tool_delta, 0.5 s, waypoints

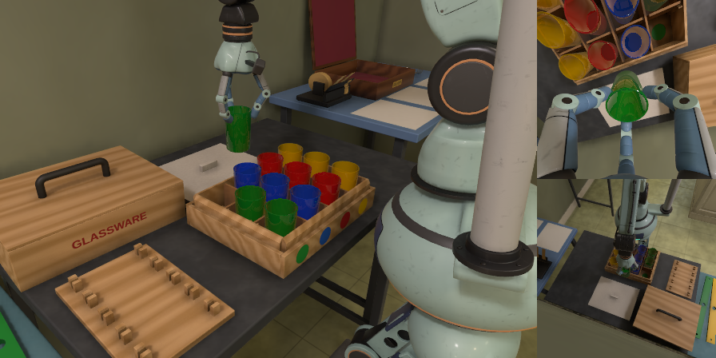R -58 281 850, 0 100 1, -100 0 0, 51, tips 0 -32 146, 30 17 146, -29 16 146. Base. Camera 482, 1 46 89, 100 -3 0

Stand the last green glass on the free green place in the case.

R627524511500501500485t500516495i478488491m523489491
